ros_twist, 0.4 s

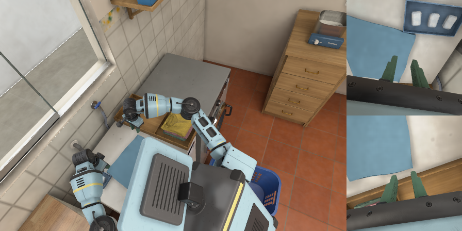R 638 -240 989, 7 8 -99, 99 -8 7, 30. L 659 16 989, 5 -24 -97, 99 -8 7, 31. Base. Camera 44 164 2023, 35 -46 -82, -87 -48 -10

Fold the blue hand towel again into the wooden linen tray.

right_twist: {linear: {x: -0.040, y: 0.002, z: -0.010}, angular: {x: 0.07, y: -0.01, z: -0.33}}
right_gripper: {position: 0.030}
left_twist: {linear: {x: -0.009, y: -0.027, z: -0.002}, angular: {x: 0.06, y: -0.09, z: -0.20}}
left_gripper: {position: 0.031}
cmd_vel: {linear: {x: 0.000, y: 0.000}, angular: {z: 0.000}}
